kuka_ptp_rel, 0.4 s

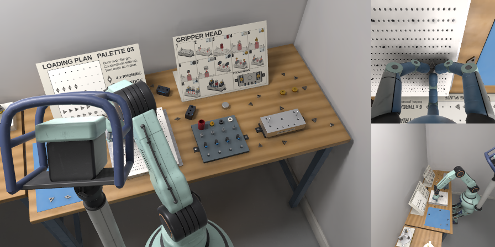R joints -13 33 103 -3 37 -42, 474 116 35, 0 0 -100, 54 84 0, 12, tips 0 -16 132, 11 6 132, -11 7 132. Torso joints 283. Base. Camera -429 115 1409, 53 -17 -83, -31 -95 -1

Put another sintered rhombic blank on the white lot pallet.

PTP_REL {A1 -0.21, A2 0.62, A3 -0.20, A4 -0.08, A5 -0.41, A6 0.28}
GRIP(0.0)
